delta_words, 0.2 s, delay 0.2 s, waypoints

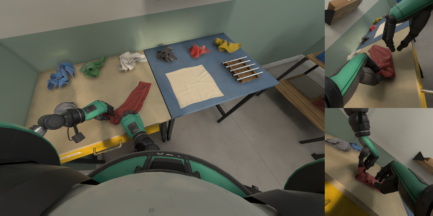R -170 476 189, -35 78 51, -44 -62 65, 5, tips 15 37 124, 21 57 125, 4 57 125, -13 57 121, -27 60 109. L -261 499 225, 13 98 15, -64 20 -75, 3, tips 14 -33 126, 17 -51 126, 4 -50 126, -13 -47 122, -28 -48 110. Base. Head 5 57. Camera 1321, -1 88 47, 100 1 0

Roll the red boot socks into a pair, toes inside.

R left 1 down 1 near 1 tipaway 0 open 1t500501500i500500500m500500500r500500500l500500500 L right 2 away 2 tipnear 2 tipleft 2 close 3t503473490i503514495m501507497r500500500 B500500500 E499500
